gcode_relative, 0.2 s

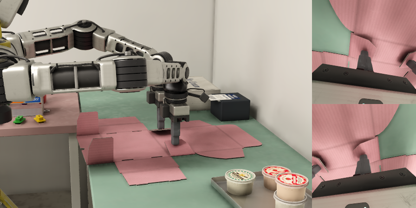R 539 -88 32, 0 1 -100, -6 -100 -1, 0. L 548 67 33, 0 -1 -100, -6 -100 1, 0. Base. Camera 31 -1383 519, 31 91 -26, 95 -33 0

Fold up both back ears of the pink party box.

T1 G91 G1 X-0.5 Y-2.2 Z0.7 A-0.3 B-0.1 C0.0 S0.1
T2 G91 G1 X0.6 Y2.5 Z0.9 A0.4 B-0.1 C0.0 S0.1
